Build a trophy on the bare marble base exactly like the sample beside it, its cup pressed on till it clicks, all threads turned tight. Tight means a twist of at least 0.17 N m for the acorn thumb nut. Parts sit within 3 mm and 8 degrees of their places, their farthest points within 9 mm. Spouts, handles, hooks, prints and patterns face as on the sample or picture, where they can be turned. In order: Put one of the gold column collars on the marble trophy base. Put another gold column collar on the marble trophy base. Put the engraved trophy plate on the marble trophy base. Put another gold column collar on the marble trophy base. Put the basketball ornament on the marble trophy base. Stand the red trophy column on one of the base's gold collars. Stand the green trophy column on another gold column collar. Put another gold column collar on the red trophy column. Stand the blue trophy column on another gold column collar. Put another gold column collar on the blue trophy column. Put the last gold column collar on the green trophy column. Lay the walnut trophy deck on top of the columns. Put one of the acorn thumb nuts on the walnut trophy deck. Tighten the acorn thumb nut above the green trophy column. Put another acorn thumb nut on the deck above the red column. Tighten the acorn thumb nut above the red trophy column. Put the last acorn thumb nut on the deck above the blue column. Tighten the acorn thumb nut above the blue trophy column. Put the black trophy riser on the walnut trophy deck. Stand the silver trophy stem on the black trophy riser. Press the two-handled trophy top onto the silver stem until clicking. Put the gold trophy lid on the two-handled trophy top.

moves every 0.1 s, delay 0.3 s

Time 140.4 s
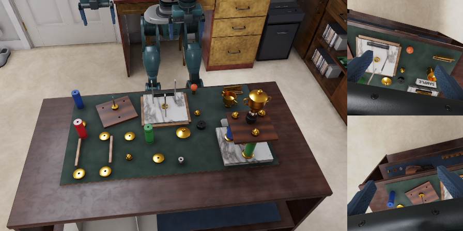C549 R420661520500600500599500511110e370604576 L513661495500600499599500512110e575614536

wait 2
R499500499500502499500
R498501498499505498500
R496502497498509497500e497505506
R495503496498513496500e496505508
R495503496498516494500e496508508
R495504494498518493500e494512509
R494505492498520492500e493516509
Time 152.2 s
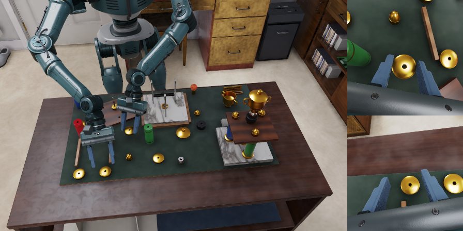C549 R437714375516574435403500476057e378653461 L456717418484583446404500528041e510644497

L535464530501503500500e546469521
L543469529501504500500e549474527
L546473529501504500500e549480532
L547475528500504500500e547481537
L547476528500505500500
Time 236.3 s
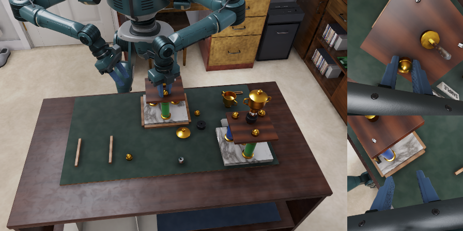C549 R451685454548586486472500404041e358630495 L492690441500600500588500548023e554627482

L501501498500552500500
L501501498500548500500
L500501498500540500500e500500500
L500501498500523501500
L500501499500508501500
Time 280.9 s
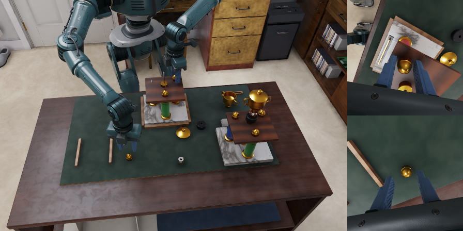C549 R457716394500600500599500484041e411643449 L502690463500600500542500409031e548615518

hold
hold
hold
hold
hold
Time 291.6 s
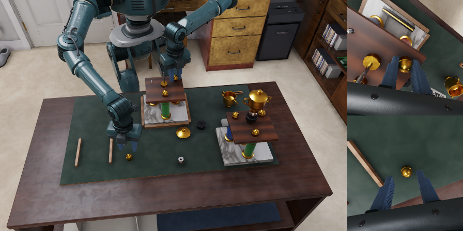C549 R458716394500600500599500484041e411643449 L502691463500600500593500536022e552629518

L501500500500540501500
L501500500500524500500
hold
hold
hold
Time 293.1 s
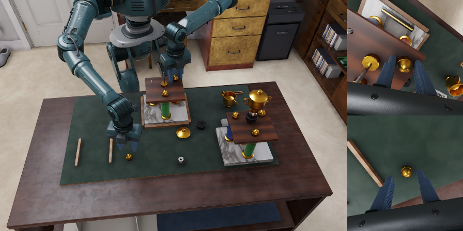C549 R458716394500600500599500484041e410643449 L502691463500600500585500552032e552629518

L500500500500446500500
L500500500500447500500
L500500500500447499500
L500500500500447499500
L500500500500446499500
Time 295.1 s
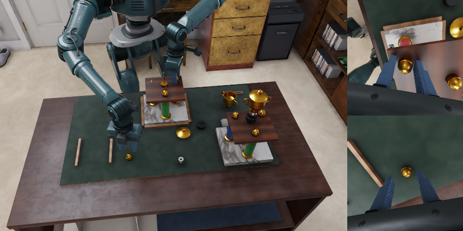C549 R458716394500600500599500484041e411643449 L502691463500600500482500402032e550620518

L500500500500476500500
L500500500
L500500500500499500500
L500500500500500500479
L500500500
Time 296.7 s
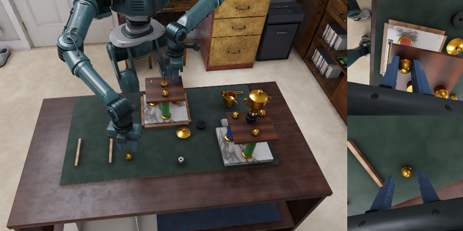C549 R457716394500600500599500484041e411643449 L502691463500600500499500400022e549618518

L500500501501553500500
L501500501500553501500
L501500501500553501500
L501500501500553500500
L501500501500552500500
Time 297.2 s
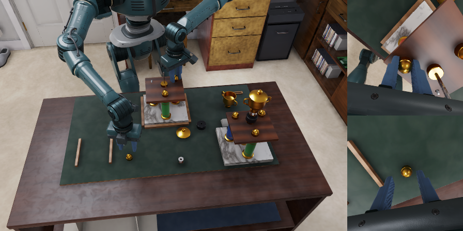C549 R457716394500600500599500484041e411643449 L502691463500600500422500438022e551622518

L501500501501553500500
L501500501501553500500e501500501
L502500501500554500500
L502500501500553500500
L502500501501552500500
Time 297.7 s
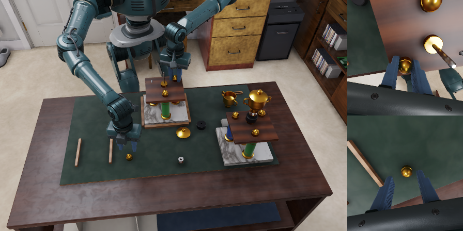C549 R457716394500600500599500484041e411643449 L502691462500600500408500540022e551626518

L502500501501553500500
L502500501500553500500
L502500500501553500500
L502500500501553500500
L502500500500553500500
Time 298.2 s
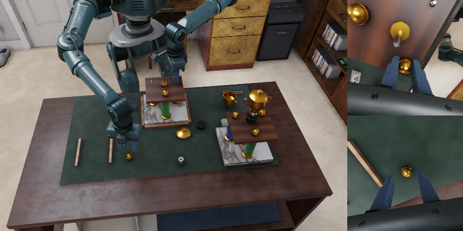C549 R457716394500600500599500484041e411643449 L502691463500600500483500599022e552627518

L502500500500553500500
L502500500500553500500
L502500499500554500500
L502500499500554500500
L502500499500555500500
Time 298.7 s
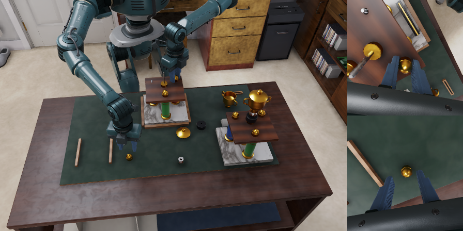C549 R457716394500600500599500484041e411643449 L502691463500600500572500569022e552629518

L501500500500556500500
L501500501500551500500
L501500500500542500500
L501500500500525500500
hold
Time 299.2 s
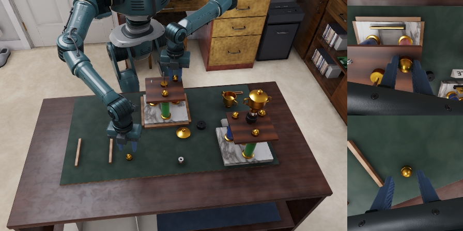C549 R457716394500600500599500484041e411643449 L502691463500600500598500480024e553631518

hold
hold
L501500500500504500510
hold
L500500500500502500500
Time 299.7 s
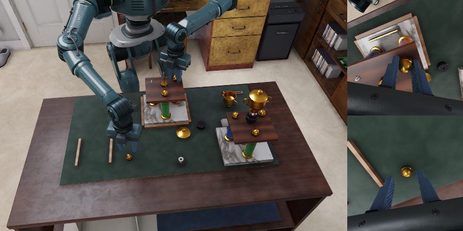C549 R457716394500600500599500484041e411643449 L502691463500600500589500454022e553631518

hold
R500504499 L499494500
R500511497 L500483500
R500519496 L502473500501497499500
R500526495 L505467499502492499500
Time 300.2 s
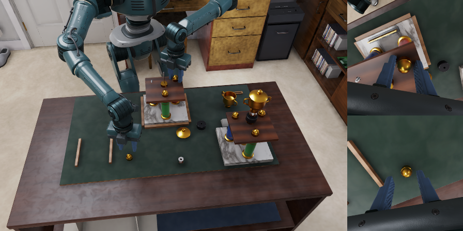C549 R457716394500600500599500484041e411643449 L502691463500600500588500452032e553631518

R501526496 L509470499503484499500e499481502
R500521498 L515482499504476498500
R500513500500500500474 L520497499505469498500
L520508499506466499500
L520514499507465500520
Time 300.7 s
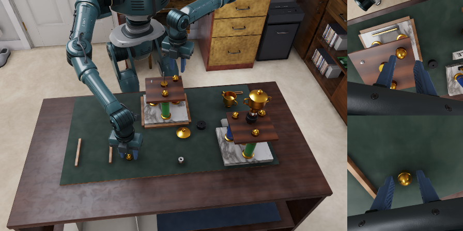C549 R458728392500600500599500484041e416649450 L505676463501600503595500467032e552624519

L520517499507464500500
L519518499506465501500
L519518498505465502500
L518518496505465503500
L515517494505465504500
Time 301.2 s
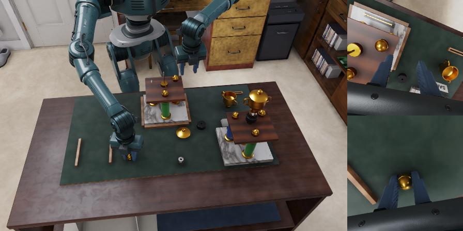C549 R458729392501600500599499484024e418650450 L516682463495599514595500531047e555626520

L512517491505464504500
L510517488504464505500
L508518486503465505500
L505518483502465506500
L503517480501465506500e504510504
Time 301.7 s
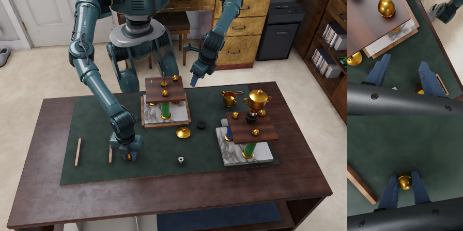C549 R458729392501600500599499484024e418651450 L525692460478596515555500584052e559633522

L501517477501464506500
L500517476500465506500
L499518475499464506500
L500517474498464506500
L501517474497464506500
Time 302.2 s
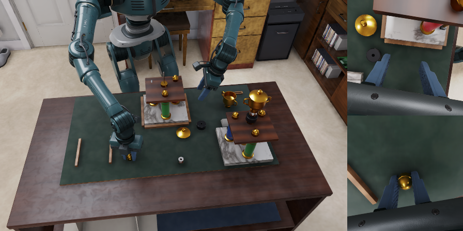C549 R458729392501600500599499484024e418651450 L527701449462592497491500600052e561640524

L502517475496465505500
L502517475496466504500
L502514479496472503500
L501510485497480503500
L501505492498488502500
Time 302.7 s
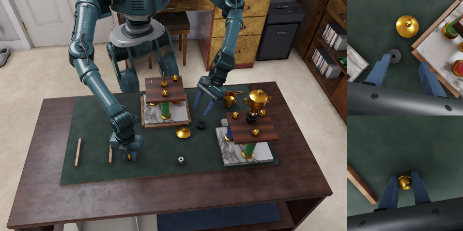C549 R458729392501600500599499484024e418651450 L528710436464587467432500573052e562646526

hold
L500500499
hold
hold
hold
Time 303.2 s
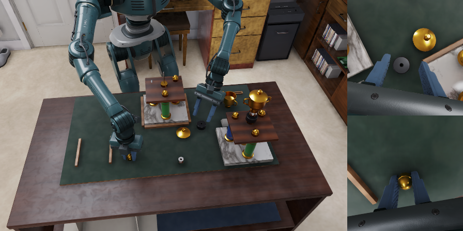C549 R458729392501600500599499484024e418651450 L529714430471585455415500553052e561648525

R499491500
R499478500
R501459501500499500500
R502446504500498500500
R506441511500494500500
R510445521500489500500
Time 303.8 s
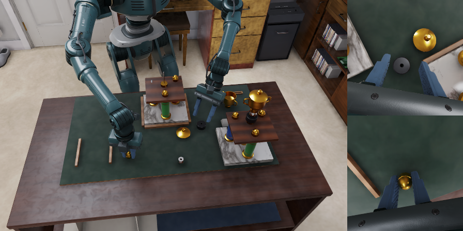C549 R458725392500600500599500484024e416648450 L529714430472585455415500553052e561648525

R515453533501482500500
R519463543501477501500e485478503
R523475550501473501500
R526484554501471500500
R527490556501470500500
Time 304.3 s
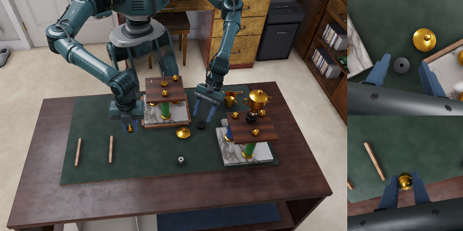C549 R463695403500600499600500506024e405634449 L529714430471585455415500553052e561648525

R527491557501470500500
R526493555502470500500
R525494552502472500500
R520495540501479500500
R513496526500486500500
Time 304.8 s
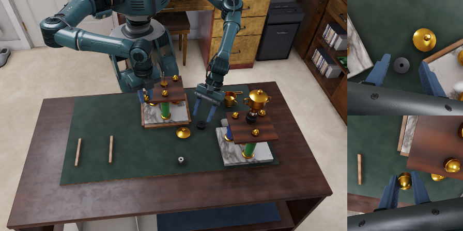C549 R474687430500600499586501551024e402628450 L529714430471585455415500553052e561648525

R506498513500493500500e504494500
Re503497500
hold
R500501500501500500500
hold
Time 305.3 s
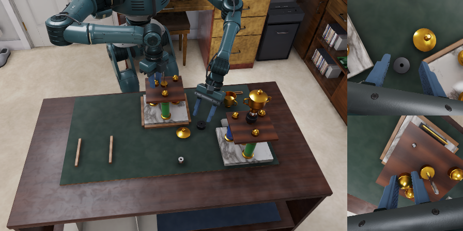C549 R482684448500600499563500577024e408626449 L529714430472585455415500553052e561648525

hold
R497501508
R494503517
R491505525
R489507528
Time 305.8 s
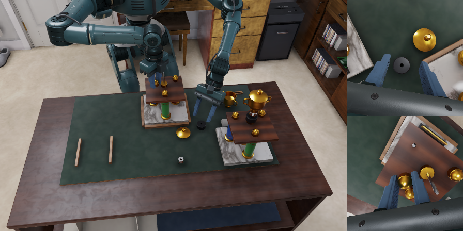C549 R482685449500600500563500577024e408626449 L529714430472585455415500553052e561648525

R492509522
R496510511
R499509504
R500507501
R500504500
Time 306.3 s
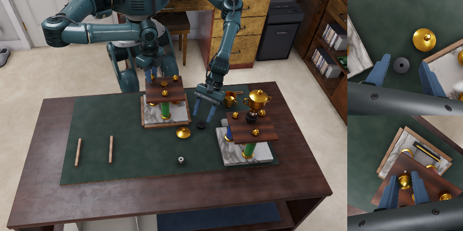C549 R477688460500600500563500577024e404627450 L529714430472585455415500553052e561648525

hold
hold
hold
hold
hold
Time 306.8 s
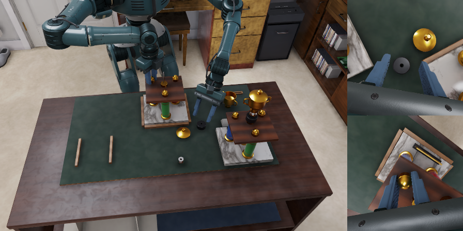C549 R477691461500600500563500577023e404629450 L529714430472585455415500553052e561648525

hold
R500499500499517500500e500496500
R500499500499535500500
R500499500499546500500
R500499500499551500500e500498500
R500499500499555499500
R500499500499556499500
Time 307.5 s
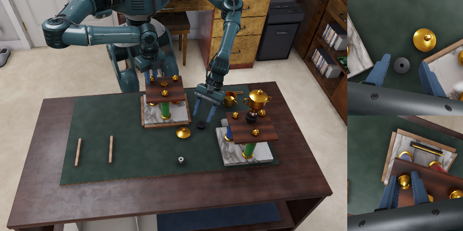C549 R477691461500600501585500552023e404628450 L529714430472585455415500553052e561647525

R500499500499554500500e501496500
R500499500499555500500
R500499500499555499490
R500499500499555499500e499498500
R500499500499555499500
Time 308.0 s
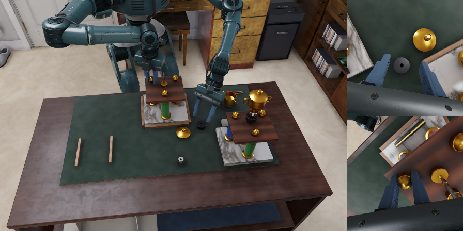C549 R477691461500600500590500456023e404628450 L529714430472585455415500553052e561648525

R500499500499555499500
R500499500499555499500e500495501
R500499500499555499500
R500499500498556499500
R500499500498555499500
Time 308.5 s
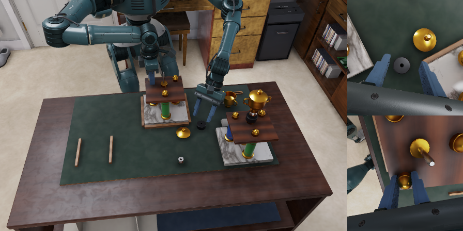C549 R477691461499600501509501400022e404627450 L529714430472585455415500553052e561647525

R500499500498554499500
R500499501499555500500e500496500
R500499501499555500500
R500499501499556500500
R500499501499555500500
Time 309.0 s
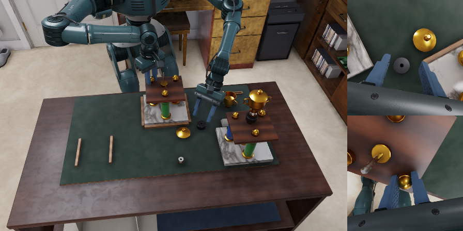C549 R477691461500600501420501441022e404626450 L529714430472585455415500553052e561648525

R500499501499554500500e502494501
R500499501499555500500
R500499500499555500500
R500499500499550500500
R500499500499541500500
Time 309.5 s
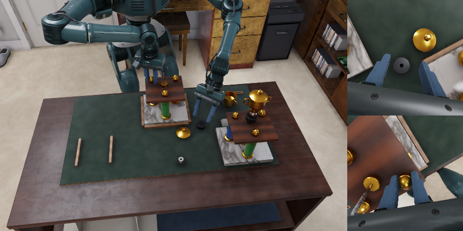C549 R477691461500600501407500538022e404625450 L529714430472585455415500553052e561648525

R500499500499525500500
hold
hold
hold
R500499500499487500510
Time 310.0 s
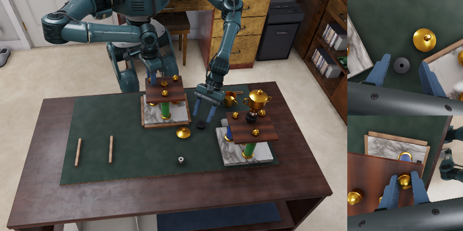C549 R477691461500600501454499589022e404624450 L529714430472585455415500553052e561648525

R500499500499472500500
R500499500499459500500e500498500
R500500500500451501500
R500500500500448501500
R500501501500447501500
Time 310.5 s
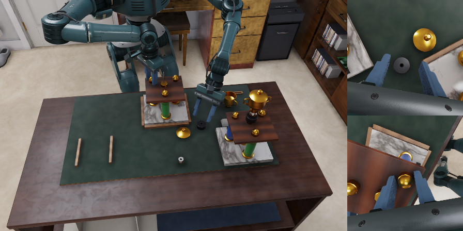C549 R477691461500600500437500578032e404625450 L529714430472585455415500553052e561648525

R500500500500446500500
R500499500501446500500
R500500500501446501500e500499500
R500500500500447501500
R500500500500447501500
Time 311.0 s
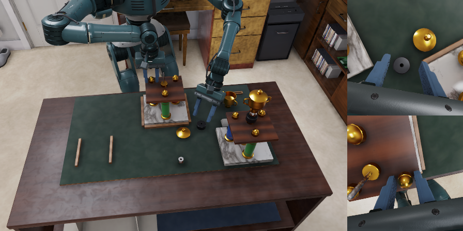C549 R477691461500600500400500493032e404626450 L529714430472585455415500553052e561648525

R500500500500447501500
R500500500501447500500
R500500500501446500500e498501500
R500500500500447501500
R500500500500446501500
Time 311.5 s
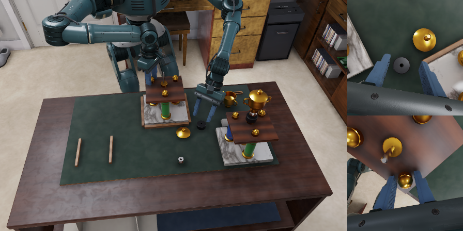C549 R477691461500600500461500408032e404626450 L529714430472585455415500553052e561648525

R500500500501446501500
R500500500501447500500e498500500
R500500500500447500500
R500500500500445500500
R500500501501446501500
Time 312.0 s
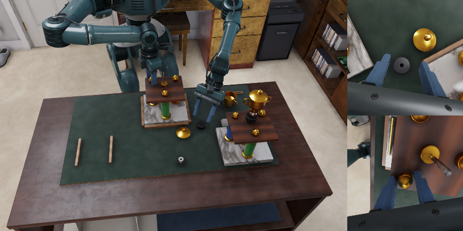C549 R477691461500600500556500417032e404627450 L529714430472585455415500553052e561648525

R500499500500446501500
R500499500500446501500e500499500
R500500500500447501500
R500500500501447501500
R500500500501445501500
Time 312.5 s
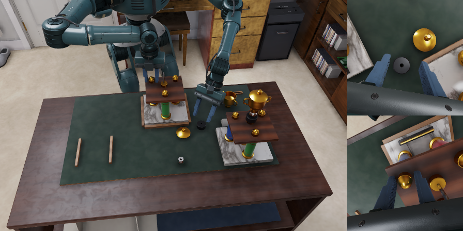C549 R477691461500600500600500503032e404628450 L529714430472585455415500553052e561647525

R500500500500446501500e500499500
R500500500500447500500
R500500500501452500500
R500500500501460501500
R500500500500476501500
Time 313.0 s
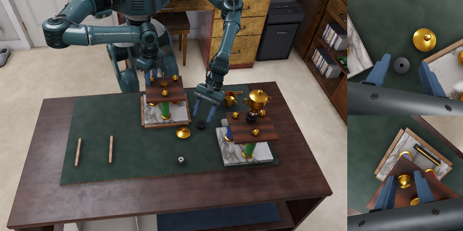C549 R477691461500600500559500580032e404628450 L529714430472585455415500553052e561648525

R500500500500492500500
R500500500
R500500500500500500479
hold
hold
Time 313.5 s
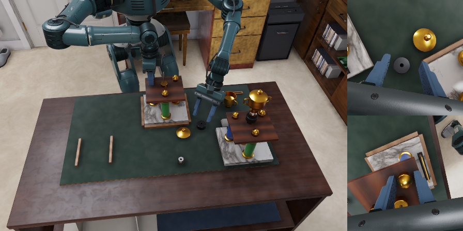C549 R477691461500600500506500600032e404629449 L529714430472585455415500553052e561648525

hold
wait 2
R500500501500516500500
R500500501499534499500e499498500
R500500501499545499500
R500500501499550499500
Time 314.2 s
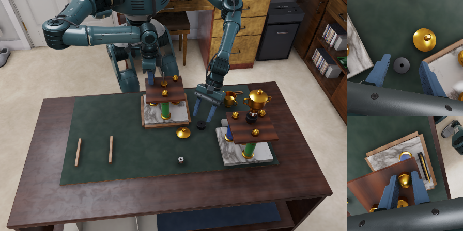C549 R477691461500600500506500600023e404629449 L529714430472585455415500553052e561648525

R500500501500553500500e500498500
R500500501500554500500
R500500501499554500500
R500500501499553499500e500496501
R500500501499553499500 Le500498498
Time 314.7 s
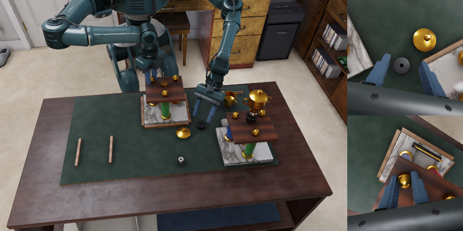C549 R477691461500600500576500565023e404628450 L529714430472585455415500553052e561647525

R500500501500554500500 L500500500500499500500
R500500501500553499500
R500500501500553499500
R500500500500553499500
R500500500499553499500
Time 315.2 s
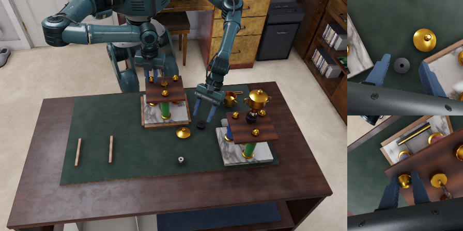C549 R477691461500600500596500471022e404627450 L529714430472585455415500553052e561647525

R500500500499553499500e499498500
R500500500499553499500
R500500500499553499500
R500500500499554499500e500496501
R500500500498554499500
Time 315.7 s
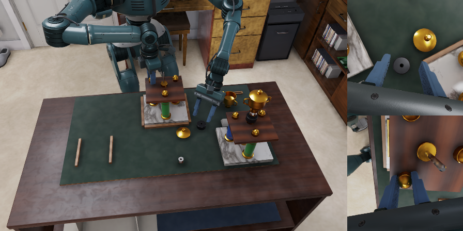C549 R477691461499600500538501408022e404627450 L529714430472585455415500552052e561647525

R500500500498553499500
R500500500498553499500
R500500500499553500500
R500500500499553500500e501496500
R500500500499553500500
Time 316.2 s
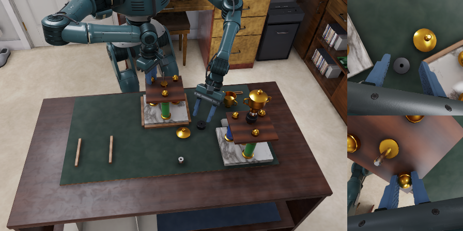C549 R477691461500600501436501423022e404626450 L529714430472585455415500552052e561647525

R500500500499553500500
R500500500499554500500
R500500500499553500500e500497500
R500500500499553500500
R500500500499547500500
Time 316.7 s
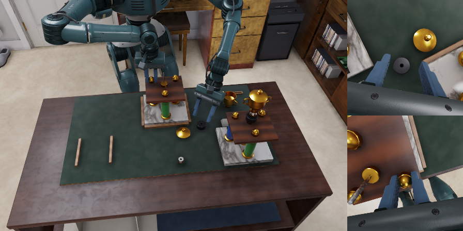C549 R477691461500600501401500512022e404625450 L529714430472585455415500552052e561647525

R500500500499539500500
R500500500499524500500
hold
hold
R500500500499500500500
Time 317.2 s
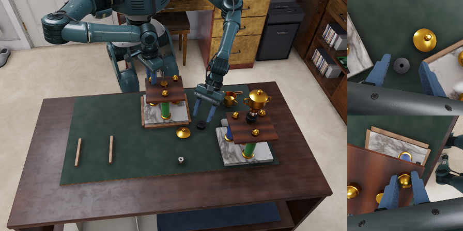C549 R477691461500600501447499585022e404625450 L529714430472585455415500552052e561647525

hold
R500500500499498500510e501495501
R500500500499486500500
R500500500499473500500
R500499500500460500500
R500500500500451501500
